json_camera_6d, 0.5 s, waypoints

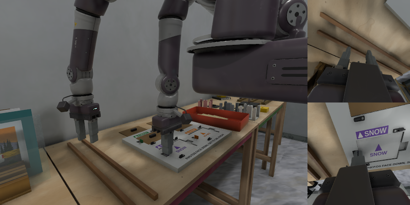R 46 160 550, 2 98 21, 73 -16 67, 1. L -233 123 572, 3 98 19, 90 5 -42, 48. Base. Camera 300, -3 -98 -20
{"right": {"position": [0.046, 0.160, 0.550], "rotation": [-0.688, -0.138, 0.713, 0.726, -0.158, 0.669], "gripper": 0.001}, "left": {"position": [-0.233, 0.123, 0.572], "rotation": [0.425, -0.190, 0.885, 0.905, 0.052, -0.423], "gripper": 0.048}, "base": [0.000, 0.000, 0.000]}

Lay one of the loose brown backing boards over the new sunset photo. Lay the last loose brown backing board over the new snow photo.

{"right": {"position": [0.044, 0.145, 0.552], "rotation": [-0.687, -0.128, 0.715, 0.726, -0.163, 0.668], "gripper": 0.049}, "left": {"position": [-0.233, 0.123, 0.573], "rotation": [0.196, -0.201, 0.960, 0.980, 0.005, -0.199], "gripper": 0.048}, "base": [0.000, 0.000, 0.000]}
